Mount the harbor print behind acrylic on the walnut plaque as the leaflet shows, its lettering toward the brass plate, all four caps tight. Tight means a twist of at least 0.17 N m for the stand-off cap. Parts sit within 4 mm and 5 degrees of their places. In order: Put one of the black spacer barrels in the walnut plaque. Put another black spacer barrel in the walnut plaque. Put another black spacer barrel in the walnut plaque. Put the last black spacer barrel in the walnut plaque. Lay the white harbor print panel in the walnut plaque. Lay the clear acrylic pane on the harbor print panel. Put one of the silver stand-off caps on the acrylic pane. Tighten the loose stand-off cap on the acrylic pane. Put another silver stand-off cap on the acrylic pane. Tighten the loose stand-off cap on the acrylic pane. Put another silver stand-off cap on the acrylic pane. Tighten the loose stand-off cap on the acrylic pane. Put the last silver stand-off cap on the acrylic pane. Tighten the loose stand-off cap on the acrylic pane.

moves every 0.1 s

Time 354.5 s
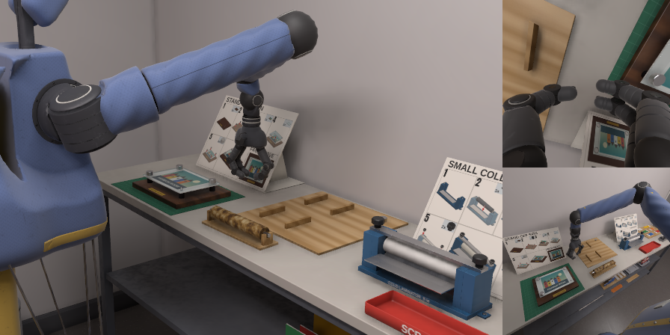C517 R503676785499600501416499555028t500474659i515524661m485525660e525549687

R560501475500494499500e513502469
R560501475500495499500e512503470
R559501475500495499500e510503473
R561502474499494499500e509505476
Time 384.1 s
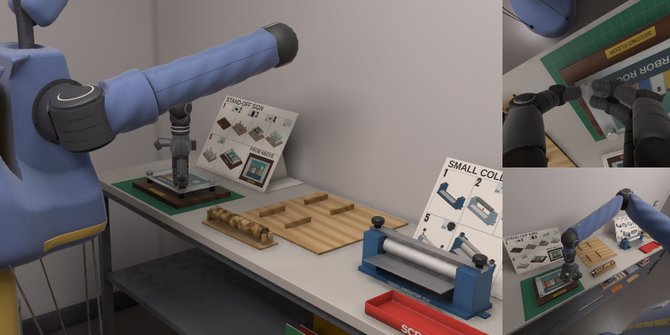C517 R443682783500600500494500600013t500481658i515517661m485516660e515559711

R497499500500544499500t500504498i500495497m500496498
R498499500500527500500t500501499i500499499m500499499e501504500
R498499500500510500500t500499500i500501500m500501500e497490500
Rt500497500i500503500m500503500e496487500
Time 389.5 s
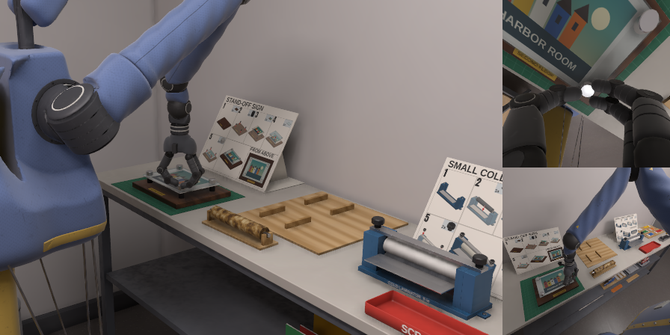C517 R443682783500600500592500462012t500482659i515517661m485516661e487519718

R498499501500550500500
R498499501500550500500e516517497
R499499500500550500500
R499499500500551500500
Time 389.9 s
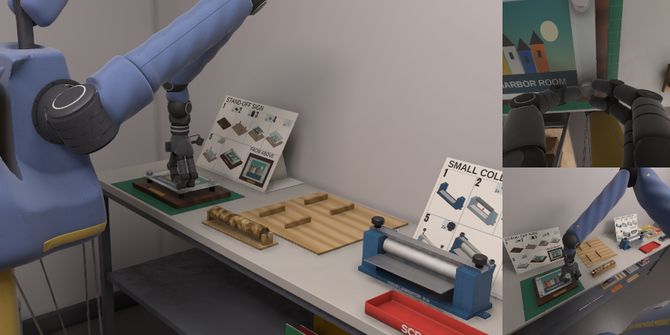C517 R443682783500600501543501409012t500482659i515517661m485516661e494525716

R499499500499551500500e514517498
R499499500499550500500
R499499500500550499500
R499500500500550499500e512517498
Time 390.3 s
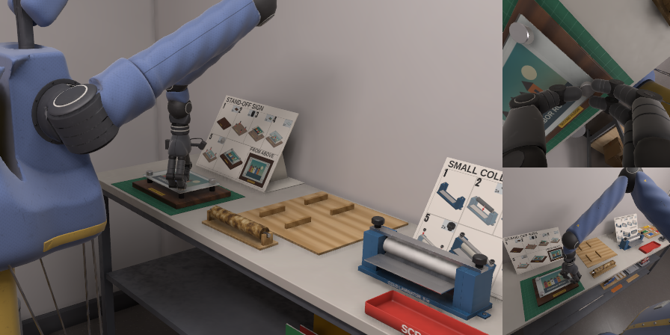C517 R443682784500600501470501404012t500482659i515517661m485516661e500532715

R499500500500550500500
R499500500499551500500e512517498
R499500499499551500500
R499500499500550500500e511515497
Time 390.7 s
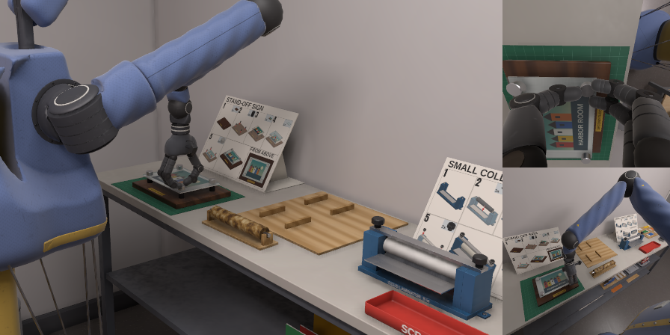C517 R444682783500600500414500450012t500482659i515517661m485516661e504538714

R499500499500550500500
R499500499500551500500
R499500499500551500500e510517497
R498500499500550500500
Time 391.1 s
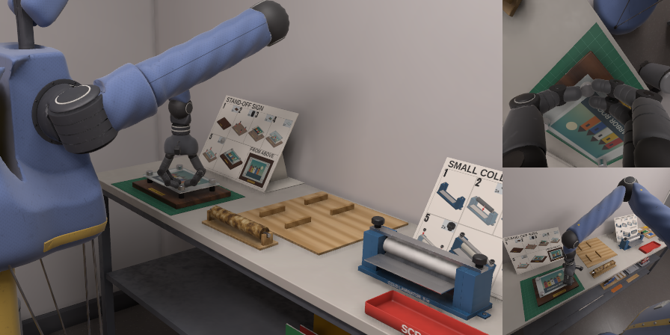C517 R444682783500600500402500522012t500482659i515517661m485516661e508544712

R498500499500550500500
R498500499500550500500e508515498
R498500498500550500500
R497500499500550500500
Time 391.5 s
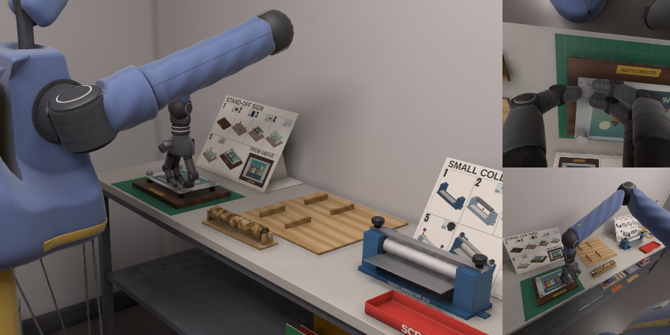C517 R444682783500600500442500582012t500482659i515517661m485516661e511550712

R497500499500549500500e507516499
R497500499499548500500
R497500499499548500500e505515500
R497500499500548500500t500513492i500488493m500488493
